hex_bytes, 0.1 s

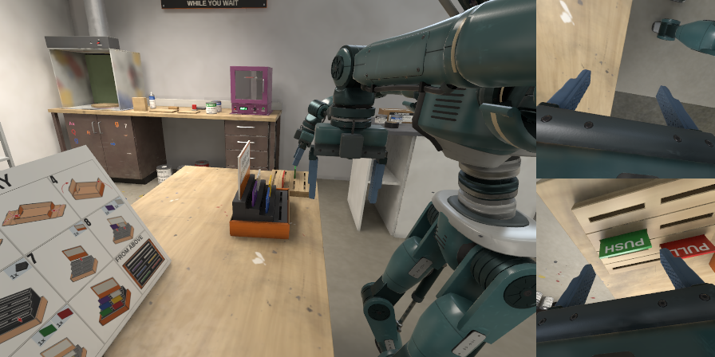R 120 307 1033, -34 94 4, -13 -1 -99, 93. L 137 193 441, 1 100 0, 99 -1 -15, 94. Base. Camera 399, 1 36 93, 100 -2 0

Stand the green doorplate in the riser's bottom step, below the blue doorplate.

81C80285A800800800283800800800800800800243800800800
